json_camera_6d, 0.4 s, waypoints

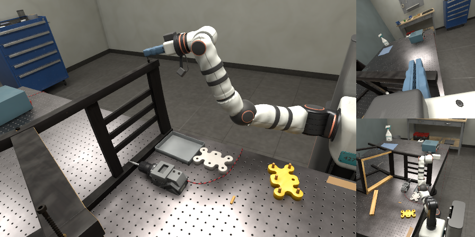R -104 -229 814, -90 8 42, 33 -51 80, 3. Camera 627, -10 -82 -56
{"arm": {"position": [-0.104, -0.229, 0.814], "rotation": [-0.277, -0.858, -0.433, 0.326, -0.507, 0.798], "gripper": 0.003}}

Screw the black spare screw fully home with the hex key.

{"arm": {"position": [-0.104, -0.234, 0.818], "rotation": [-0.228, -0.856, -0.463, -0.336, -0.377, 0.863], "gripper": 0.000}}
